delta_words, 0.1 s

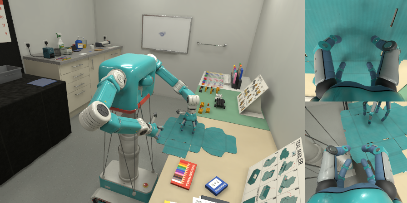R 65 644 988, 48 54 69, 34 61 -72, 40, tips 0 -27 123, 26 0 123, 0 26 123, -27 0 123. L 288 705 1140, 0 100 1, -43 -1 90, 90, tips 0 52 124, 51 0 124, 0 -51 124, -51 0 124. Base. Camera 1511, 2 41 91, 100 -5 0

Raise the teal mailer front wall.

R left 3 down 7 away 18 tipaway 3 cw 3 tipright 2i500500500m500500500r500500500 L right 1 down 3 tipaway 0 open 1t500500500i500500500m500500500r500500500 B500500500
